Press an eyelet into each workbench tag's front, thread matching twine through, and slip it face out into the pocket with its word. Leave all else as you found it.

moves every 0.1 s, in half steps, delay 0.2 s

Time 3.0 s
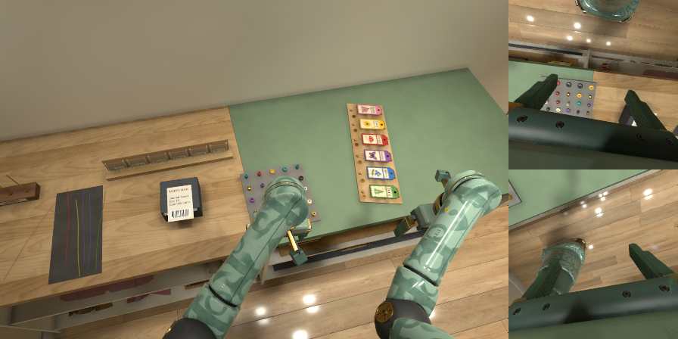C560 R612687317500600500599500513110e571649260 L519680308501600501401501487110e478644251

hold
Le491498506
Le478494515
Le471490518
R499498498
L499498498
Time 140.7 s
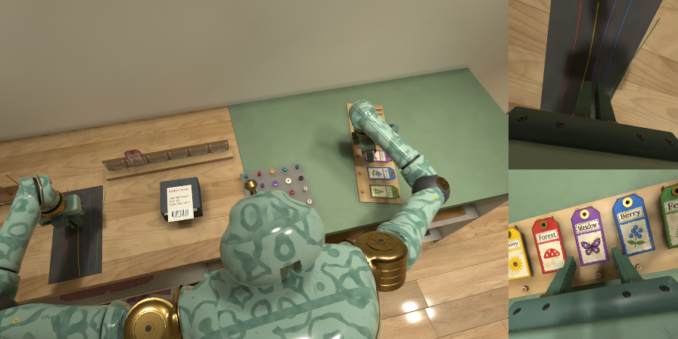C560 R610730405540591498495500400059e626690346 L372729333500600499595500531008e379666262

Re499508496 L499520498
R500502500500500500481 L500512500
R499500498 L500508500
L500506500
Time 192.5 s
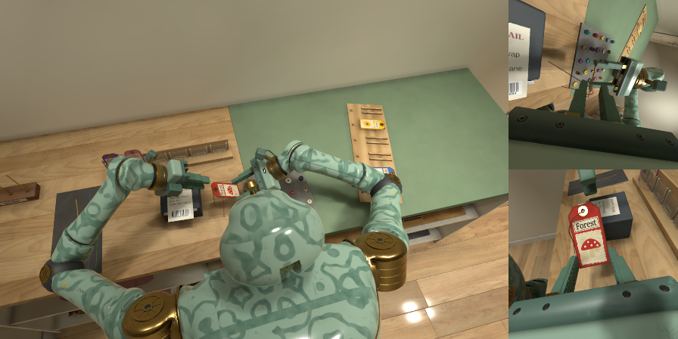C560 R491707355418552476472500596049e604703355 L471693353578558522556419516020e390694289

L531516507
R500498500 L529518508
L523516504
L516510502
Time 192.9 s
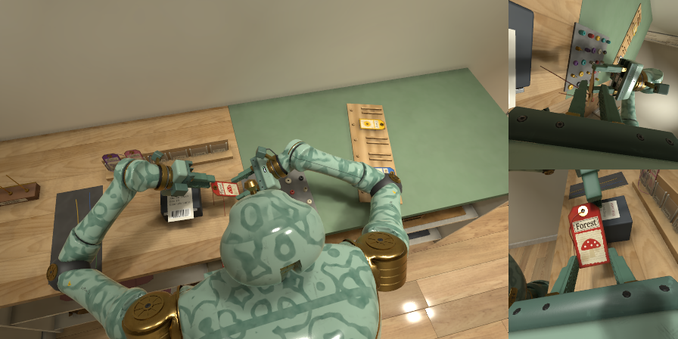C560 R491707355418552476472500596049e604702355 L476696355579557523555418516020e392696291

L509504501
L504502500500500500480
hold
hold
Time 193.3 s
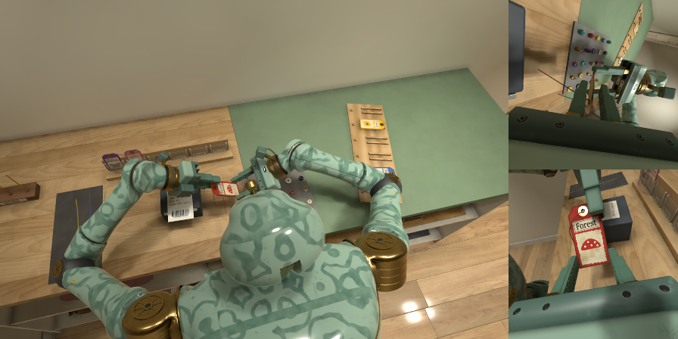C560 R491706355418552476472500596049e603702355 L479698356579557523555418516020e394698293

hold
hold
hold
hold
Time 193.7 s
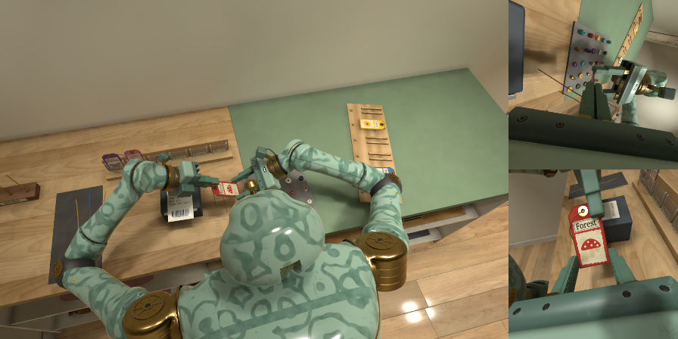C560 R491707355418552476472500596049e604702355 L479698356579557523555418516001e394698293

hold
hold
hold
hold
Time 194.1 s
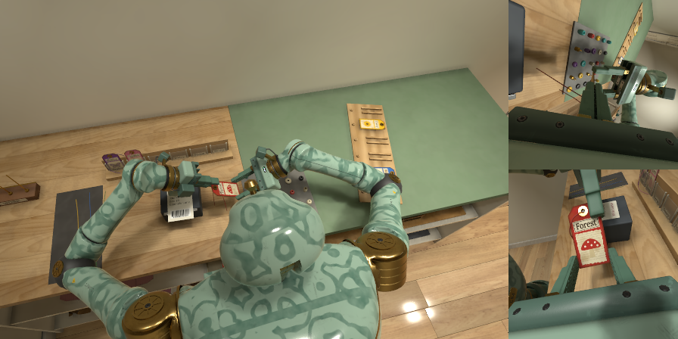C560 R491707355418552476472500596049e604702355 L479698356579557523555418516001e394698293

hold
hold
hold
hold
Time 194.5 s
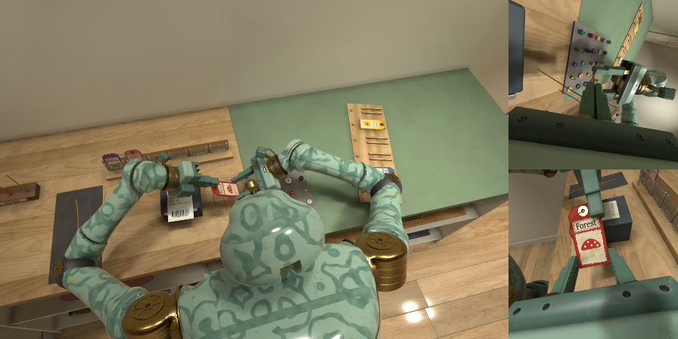C560 R491707355418552476472500596049e604702355 L479698356579557523555418516001e394698293

hold
hold
R502498499500500500519
hold
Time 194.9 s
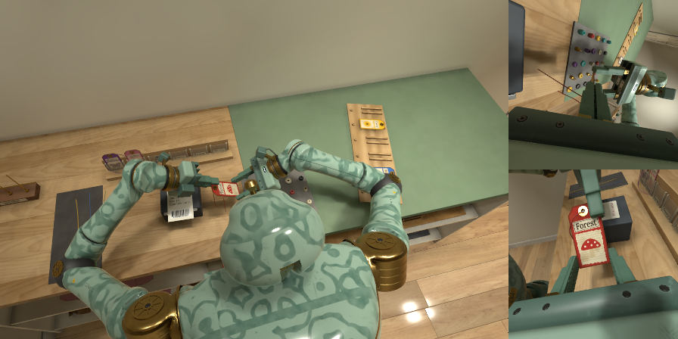C560 R491707355418552476472500596049e604702355 L479698356579557523555418516001e394698293

hold
hold
R504498499
R512492502
R524484506
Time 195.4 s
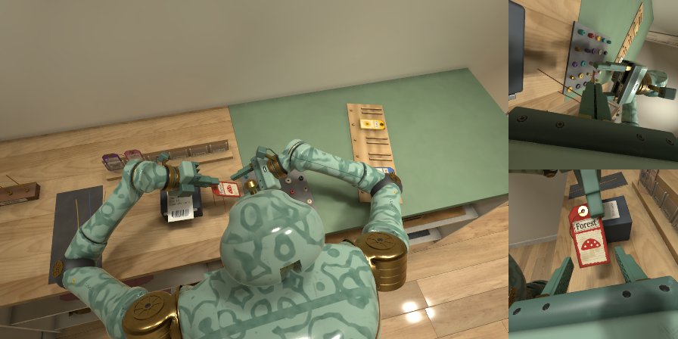C560 R492706355418552476472500596068e604702355 L479698356579557523555418516001e394698293

R536476509
R540478514497504497500 L500492500
R535492523487514488500 L498474501501504502500
R536506535474528478500 L494450500503508503500
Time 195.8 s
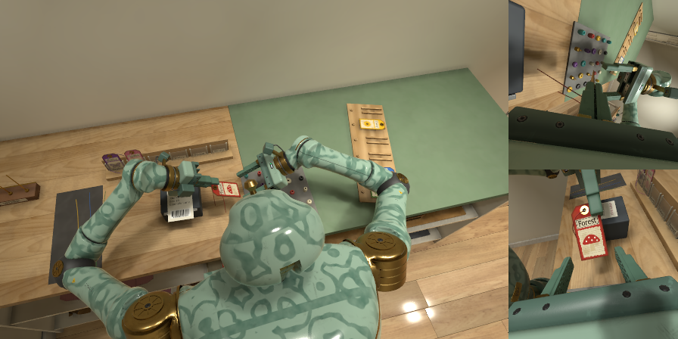C560 R498703357418552477473501596068e610698354 L479698356579557523555418516001e394698293

R545514549463540467500 L486428503505512507500
R555518558456548460500 L477420507508522514500
R559518561452552455500 L468432511513534521500
R561518560450554455497 L458456513515544526500
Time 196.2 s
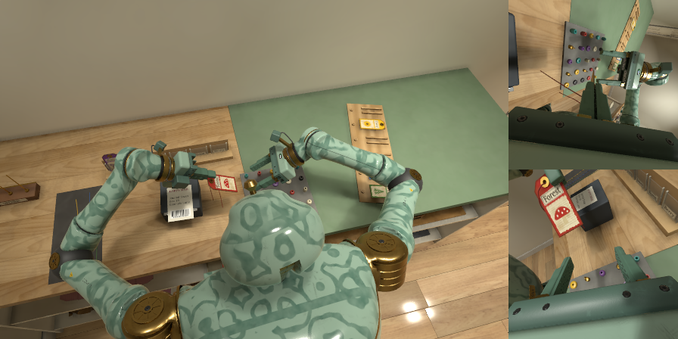C560 R508705367425564483503528596068e615690355 L476685357577561517561421507001e394689300

R561518560452556455500 L450480516518548529500
R563518561454558456500 L450496516518548529500
R561516562459560458500 L450504516518546529500
R561516562464566458500 L449504518519548531500
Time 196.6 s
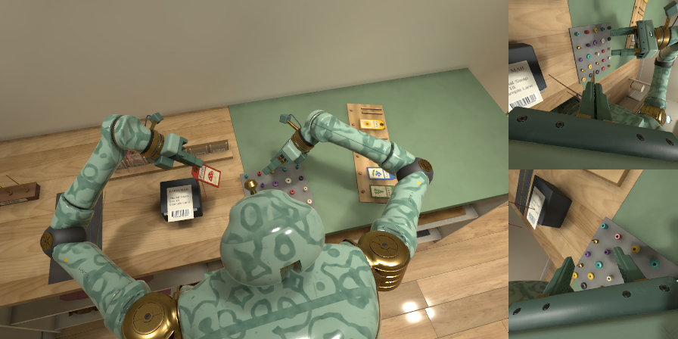C560 R520709379442580485550550571065e616680357 L466679360567575501573435476001e395674306

R561516562471570460500 L449504518519548531500
R564516563477572460497 L449502518518548529500
R564516563479572459497 L447502519518548529500
R563514561480574461500 L448502521519548531500
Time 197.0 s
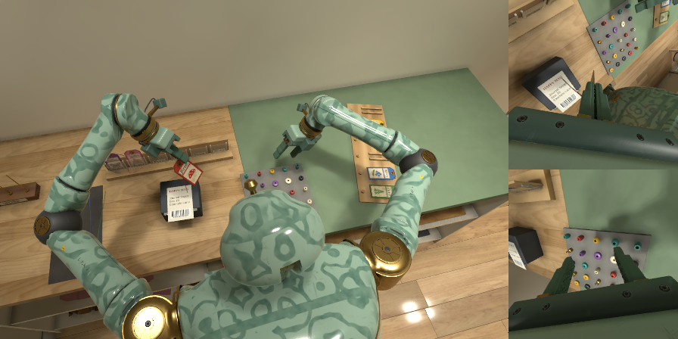C560 R534712393460591489588542524062e615672359 L456680364548587492570456444001e397661310

R561514560483574462500 L448502521519548531500
R562514559487574462500 L448500521516548530500
R563514561491578462500 L446500522516548530500
R561514562498578464500 L449500523518546529500
